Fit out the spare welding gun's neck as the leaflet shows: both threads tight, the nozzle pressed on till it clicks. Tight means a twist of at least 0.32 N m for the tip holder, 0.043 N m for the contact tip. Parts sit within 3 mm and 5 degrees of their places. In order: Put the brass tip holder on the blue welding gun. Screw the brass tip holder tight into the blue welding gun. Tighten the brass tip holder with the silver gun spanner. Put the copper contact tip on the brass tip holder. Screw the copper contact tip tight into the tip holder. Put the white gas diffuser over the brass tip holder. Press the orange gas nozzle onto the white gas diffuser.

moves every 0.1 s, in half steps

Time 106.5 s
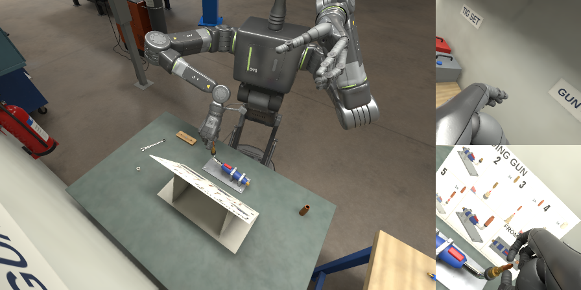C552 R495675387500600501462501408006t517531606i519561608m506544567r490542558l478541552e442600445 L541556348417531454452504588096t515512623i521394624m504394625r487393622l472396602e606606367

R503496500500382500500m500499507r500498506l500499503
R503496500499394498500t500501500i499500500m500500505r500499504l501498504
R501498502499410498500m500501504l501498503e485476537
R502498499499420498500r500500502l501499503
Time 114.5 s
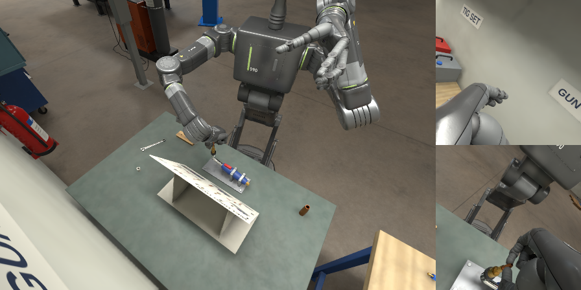C552 R497675387501600500561499579000t518535606i519555608m507543573r490540565l479539558e452617433 L542556348417531454452504588096t515512623i521394624m504394625r487393622l472396602e606606367

Rt500505497i501495497m500500497r500500497l501501497
Rt500504498i501496498m500500497r500500497l501501497
R498498501500506503500i501496499m500500497r500500497e500492500
R498498501500540503500t500507497i501493497m500500497r500500497l500500498e477494520
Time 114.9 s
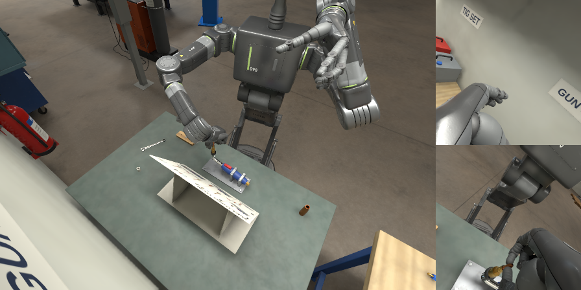C552 R497675387500600500564500577000t518536606i519555608m507543569r490540561l479540554e452616433 L542555348417531454452504588096t515512623i521394624m504394625r487393622l472396602e606606368

R498498501500580500500t501510495i502491495m500500497r500500497l500500498
R497498500499604498500t501511494i502489494m500500497e435502567
R496498501499612498500t502513493i502488493m500500497r500501498l500501498
R496498501499614498500t502515491i501486490m500500497e438490580
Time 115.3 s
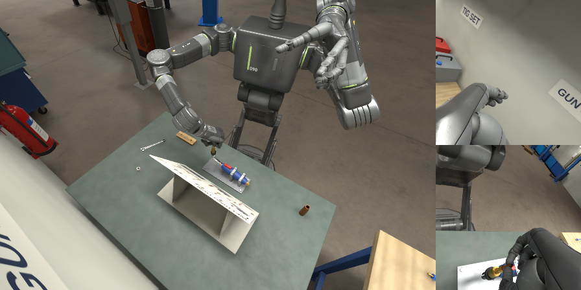C552 R497675387500600500599500517000t518536606i519554608m507543565r490541558l479541552e441616445 L541555348417531454452504588096t515512623i521394624m504394625r487393622l472396602e606606367

R496498501499612498500t502517490i503484489m500501498
R496498501499604498500t503519488i504482487r499501499l500501499e458472567
R497498500499598498500t503520486i505480485m500501499
R497498500498586501500e491408524
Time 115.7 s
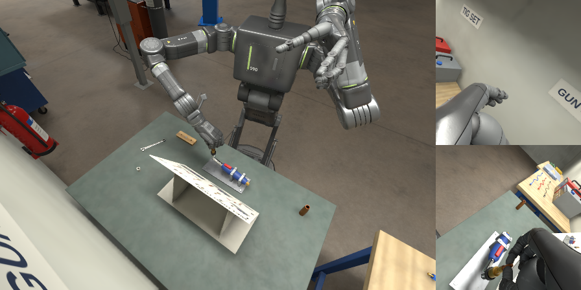C552 R496675386500600501586500448000t518537606i519554608m507545563r490542557l478542551e433611458 L541555348417531454452504588096t515512623i521394624m504394625r487393622l472396602e606606367

R497498502498572501500r500501499e505400506
R497498502500560500500
R497498502500556500500
R498498504500558500500
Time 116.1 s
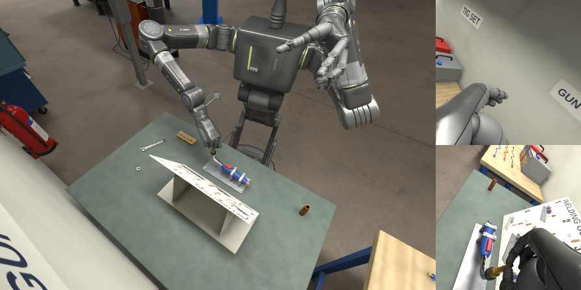C552 R496675386500600500557500418000t517537606i519555609m507545563r490542556l478542551e433596459 L542555348417531454452504588096t515512623i521394624m504394625r487393622l472396602e606606367

R498498504500562500500t503518488i504482486r500501499
R497498502500566500500t504518488
R497498502500570500500e502524486
R497498502500586500500t504516490i503483488
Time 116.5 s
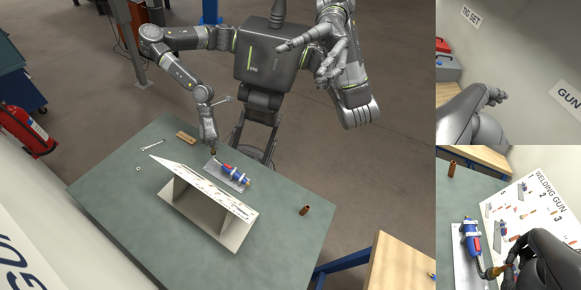C552 R495675387500600500514500401000t516537606i519554608m507545563r490543556l478542551e434598458 L542555348417531454452504588096t515512623i521394624m504394625r487393622l472396602e606606367

R498498504500602500500t505514491i503485489e529520445
R498498504500612500500t504510494i502489493m500501499
R499498506500612500500e555512418
R501498504502612499500t505512493i503488492
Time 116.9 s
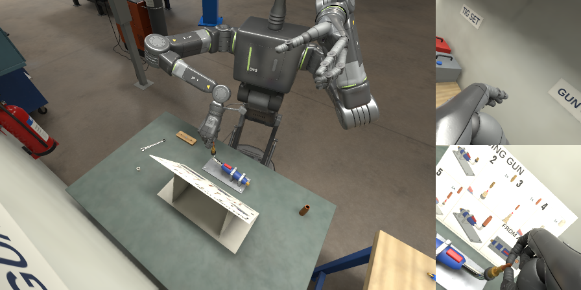C552 R494675387500600499442500418000t516536606i519554608m507546562r490543556l478542551e441602446 L541555348417531454452504588096t515512623i521394624m504394625r487393622l472396602e606606367

R504498505502606499500t505515491i503487491e567516423
R505498504501570502500t505518489i503486490m500500501
R506498501501530502500t506520488i504484489
Rt507521486i504482487
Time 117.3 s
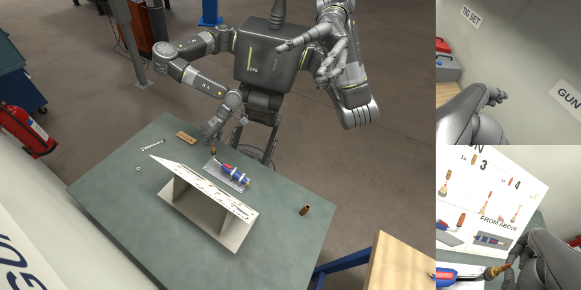C552 R495675388499600499414499448000t514536606i519553608m507546563r490543556l478542551e449605436 L541555348417531454452504588096t515512623i521394624m504394625r487393622l472396602e606606367

Ri504482486
hold
Rt504512494i502490494
R503498500t499500500i500499500
Rt500499500i500501500
Rt500498500i500502500
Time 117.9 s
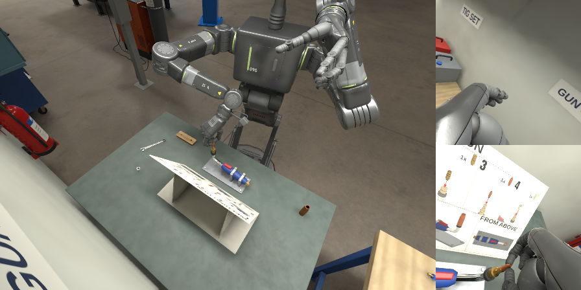C552 R495675388500600499414499448000t513536606i519554608m507546563r490543556l478542551e450605436 L541555348417531454452504588096t515512623i521394624m504394625r487393622l472396602e606606367

Rt501497500i500502500
Rt501497500i500503500
Rt502493500i499509500m500499504r500498504l500499503
Rt502496500m500498507
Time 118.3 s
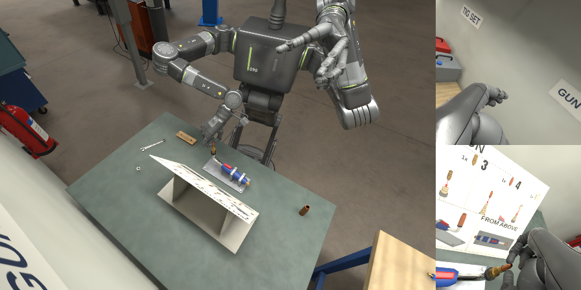C552 R495675388500600500414500448006t515531606i519559608m507545564r490542557l478541551e450605436 L542555348417531454452504588096t515512623i521394624m504394625r487393622l472396602e606606367

Rt502499500m500498507r500498507l501498506
Rt502501500m499500506l500499504
Rt501501500m499500504r500500504l500500503
R497498502i500499499m500500503r500500502l500500502
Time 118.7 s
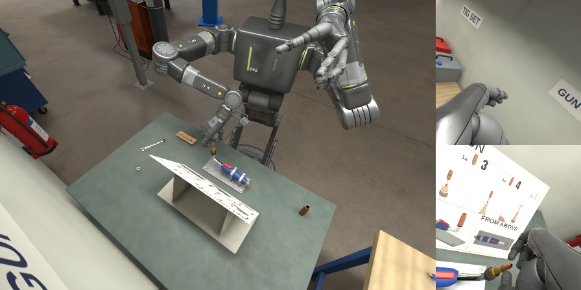C552 R495675388500600500414500448009t517530606i518564608m506544572r490540563l478540557e450605436 L542555348417531454452504588096t515512623i521394624m504394625r487393622l472396602e606606367

R497492502r500500502
R498484504m500500501r500500502
R498472504l501500501
R500462503
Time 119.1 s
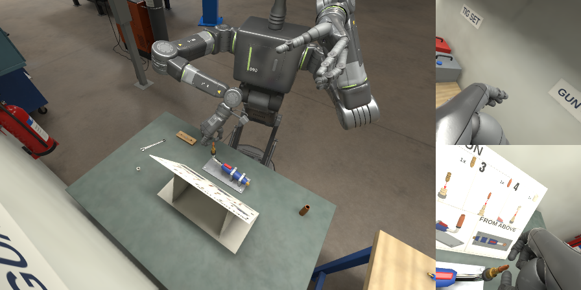C552 R495672388500600500414500448008t517530606i518563607m506543574r490540566l478540559e449603436 L542555348417531454452504588096t515512623i521394624m504394625r487393622l472396602e606606367

R500460503
R500468503
R500480503
hold
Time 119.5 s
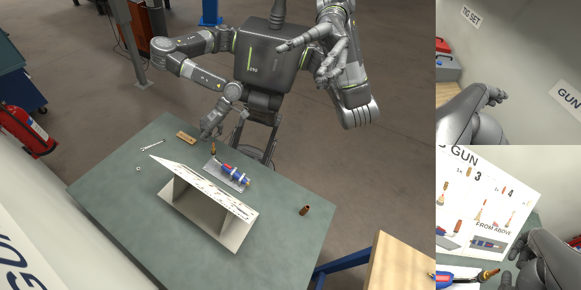C552 R494666388500600500414500448008t517530606i518563607m506543574r490541566l479540559e448600437 L542555348417531454452504588096t515512623i521394624m504394625r487393622l472396602e606606367

hold
R501498502
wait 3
Rt501499501i499502502m500500501
Rt501494508i499510511m500501511r500500503l500499501
Rt501481517i498524518m499510532r499501525l501497515
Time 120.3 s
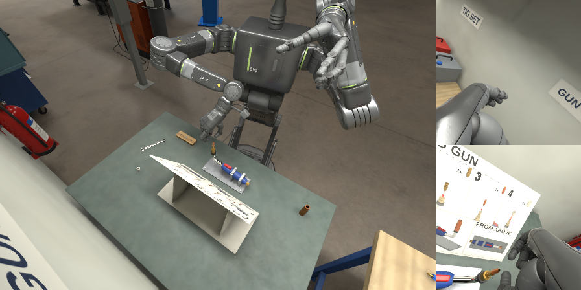C552 R494666388500600500414500448012t518528609i517567612m506543577r490540567l479539559e449600437 L542555348417531454452504588096t515512623i521394624m504394625r487393622l472396602e606606367

Rt500469516i502534513m497538546r497526550l499509538
Rt498468508i504527504m498559536r497559549l495541546
Rt498478500i502515499m499550516r499558527l491561527
Rt498489498i503506499m500524501r500533505l494552503
